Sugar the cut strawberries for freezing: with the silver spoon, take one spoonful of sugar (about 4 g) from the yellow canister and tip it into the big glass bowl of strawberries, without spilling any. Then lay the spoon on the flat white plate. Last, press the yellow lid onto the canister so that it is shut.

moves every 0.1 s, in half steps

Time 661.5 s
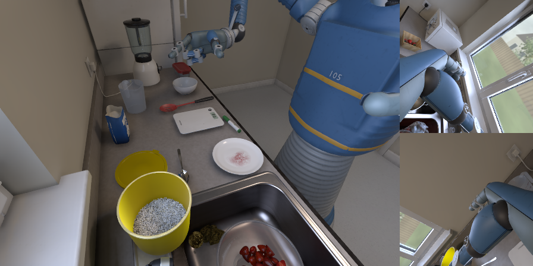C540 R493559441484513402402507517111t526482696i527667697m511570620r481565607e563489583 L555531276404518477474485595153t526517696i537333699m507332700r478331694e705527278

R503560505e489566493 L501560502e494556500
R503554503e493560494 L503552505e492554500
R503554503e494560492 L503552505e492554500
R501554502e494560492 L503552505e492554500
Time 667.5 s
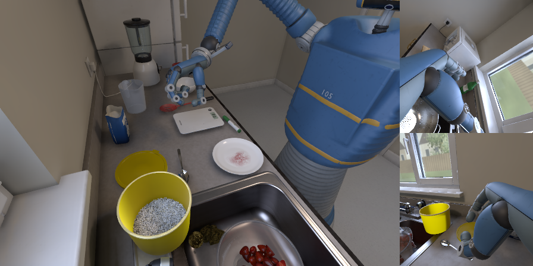C540 R487594405507573432417466455016t530546676i532605678m511570619r482565607e554496543 L574550239411518457454485588153t526517696i537333698m507332700r478331694e720559281

R529554452528488489500e476520440
R529562452532490488500e474522433
R527564453536492489500e476524427
R522566456538494489500e475526421
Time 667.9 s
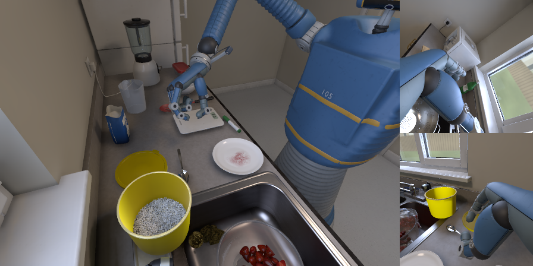C540 R491605398517583446418481446016t530546676i532605678m511570619r482565607e551499536 L574549239411518457454485588153t526517696i537333698m507332700r478331694e720559280

R514566460539498492500e477528415
R508562463541502494500e477530413
R498558467542508498500e478534411
R489550470541512502500e480536410
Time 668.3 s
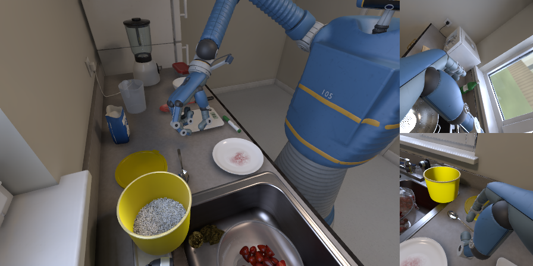C540 R493616393521592466417498444016t530546676i532605678m511570619r482565607e547503525 L574549239412518457454485588153t526517696i537333698m507332700r478331694e720559280

R479544476540516506500e484538411
R473534478537520508500e486540412
R468526481532524511500e487542416
R465516483530526512500e488544420
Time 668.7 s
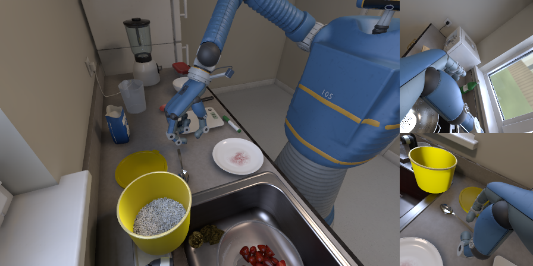C540 R488622390516597483412507453016t530546676i532605678m511570619r482565607e545508514 L574550239412518457454485588153t526517696i537333698m507332700r478331694e720559280

R465508485525528515500e489544425
R466502487523526514500e490546429
R467496491521526516500e492544434
R470492494517524515500e493542438
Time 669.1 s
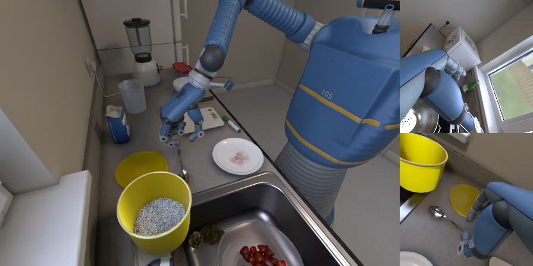C540 R482623389508599494406506467016t530546676i532605678m511570619r482565607e544513504 L574550239412518457454485588153t526517696i537333698m507332700r478331694e720559280

R474490495513524514500e496538445
R478490496509520513500e496534451
R482488497508516510500e497532458
R487492501506512508500e496528466
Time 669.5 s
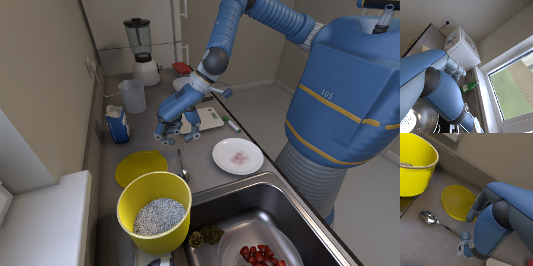C540 R478622388502600499403502478016t530546676i532605678m511570619r482565607e543517498 L574549239411518457454485588153t526517696i537333698m507332700r478331694e720559280

Re499522473
R495494503501504504500
hold
R501496502
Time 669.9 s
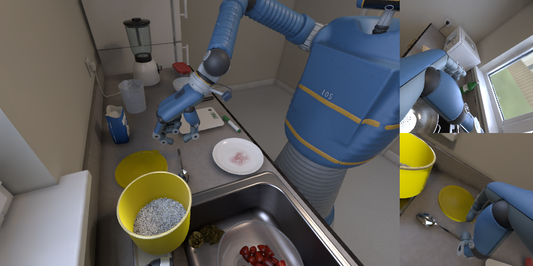C540 R477621388500600500402500480016t530546676i532605678m511570619r482565607e543518497 L574550239411518457454485588153t526517696i537333698m507332700r478331694e720559280

hold
R503496503500500500500
hold
R501500502t500503500i500497500
R501516502t500505500i500498500m500500499r500500499
R501538502t500502500i500498500m500500501r500500499
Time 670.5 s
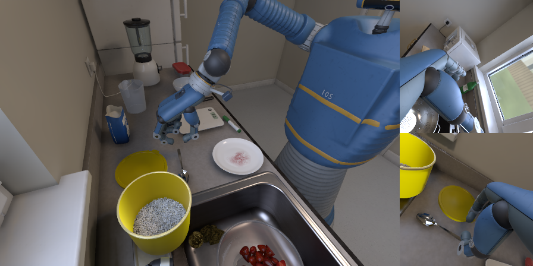C540 R477622388500600500402500480013t530548676i532603678m511570619r482565607e543518496 L574549239411518457454485588153t526517696i537333698m507332700r478331694e720559280

R503562505t500502499m500500499e487544478
R503576505t500503499i500497499m500500496r500500496e486550476
R503578505t500506498i500495498m500499495r500500495e486552476
R503572503t500498501i500500501m500500502r500500502e488550474
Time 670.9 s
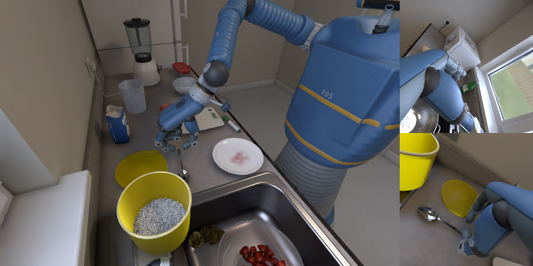C540 R477632388500600500402500480008t530552675i532600677m511570616r482565603e542523495 L574549239411518457455485588153t526517696i537333698m507332700r478331694e720559280

R503556503i500502501m500500503r500500504e492542477
R503542503m500501504e493536480
R503528503e494530482
R503522503m500500501
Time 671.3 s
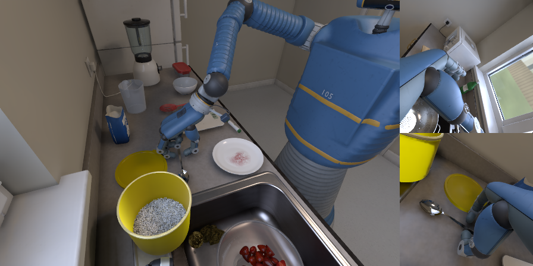C540 R477640388500600500402500480012t530548676i532602678m511570619r482565606e541527493 L574549239411518457455485588153t526517696i537333698m507332700r478331694e720559281

R501514504
hold
Ri499501501
hold
hold
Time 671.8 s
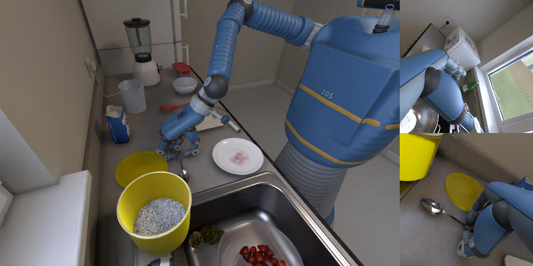C540 R477642388500600500402500480012t530548676i532601677m511570620r482565606e540528493 L574549239411518457455485588153t526517696i537333698m507332700r478331694e720559280

R503502505i499502502
R503498505t500505500i500498502
Ri500497502
Rt500505500i500496501
Rt500503500i501495500
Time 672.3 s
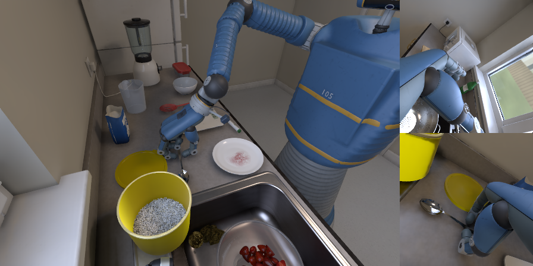C540 R477641388500600500402500480005t530553676i532598678m511570620r482565606e541528493 L574550239411518457454485588153t526517696i537333698m507332700r478331694e720559280

Ri501495500
Rt500502500i501496501
R503500503t500503500i500496501
Rt500503500i500496501
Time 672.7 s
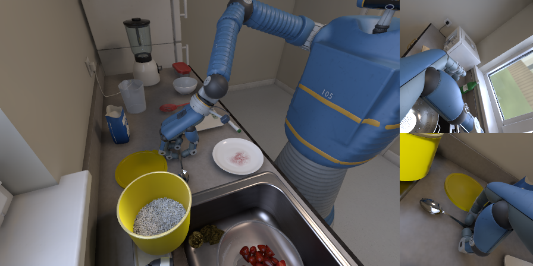C540 R477641388500600500402500480000t530556676i533592678m511570620r482565606e540528493 L574549239411518457454485588153t526517696i537333698m507332700r478331694e720559281

Rt500504499i500495500
Rt500504499i501495500
Rt500504500i501495500
Rt500499500i500500501
Rt500501499i500499499m500500499r500500499
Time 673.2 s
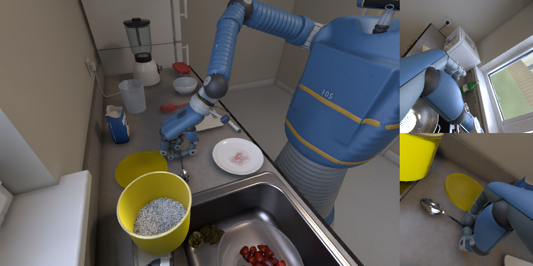C540 R477641388500600500402500480000t530559676i534587679m511570620r482565606e541528493 L574549239411518457455485588153t526517696i537333698m507332700r478331694e720559281

Rt500502498i500498498m500500495r500500496
Rt500504499i500497499m500499495r500500495
Rm500499495r500500495
Rm500500495r500501496
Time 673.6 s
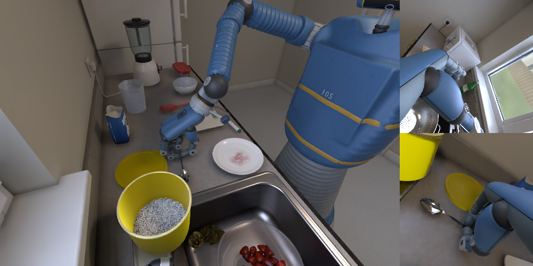C540 R477641388500600500402500480000t529559676i533587678m511569615r482565602e541528493 L574549239411518457454485588153t526517696i537333698m507332700r478331694e720559281

Rr500501497
Rm500501497r500501498
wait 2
R501492504
R501482504
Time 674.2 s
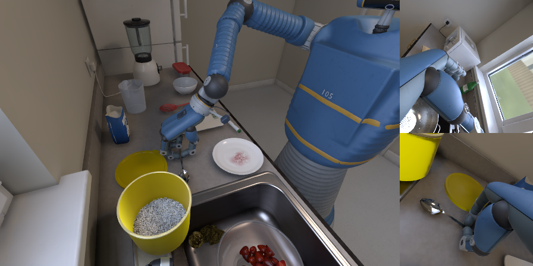C540 R477641388500600500402500480000t529559676i533587678m511570610r482566598e541528493 L574549239411518457454485588153t526517696i537333698m507332700r478331694e720559280

R501472504
R501464502
R503464503 L503494505
R503466503
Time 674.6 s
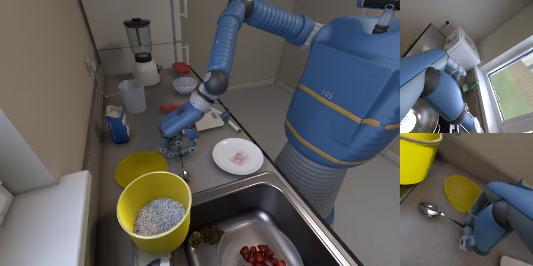C540 R477637388500600500402500480000t530560676i533586678m511570610r482566598e541525494 L574549239411518457454485588153t526517696i537333698m507332700r478331694e720559281

R501466502e502502492
R499462502501500502500e504500493
R498448501500500508500t500503499i500497499r500500499e506490493
R496432501498500514500
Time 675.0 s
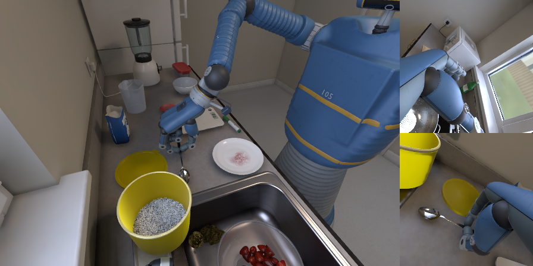C540 R477632388499600500402499480000t529561676i533586678m511570610r482566598e542523495 L574550239411518457454485588153t526517696i537333698m507332700r478331694e720559280

R492410500494500521500
R490394497495500526500e523450498
R488384497495500528500
R489380495494500530500
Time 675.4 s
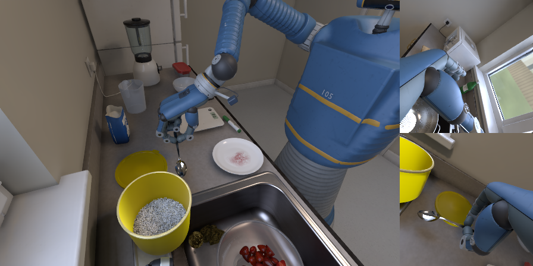C540 R475618387486599497403486481000t529561676i533586679m511570610r482566598e545514497 L574549240411518457455485588153t526517696i537333698m507332700r478331694e720559281

R488378497494500530500e530448495
R488382497494500530500e528454497
R490394499495500526500
R492412500494500521500
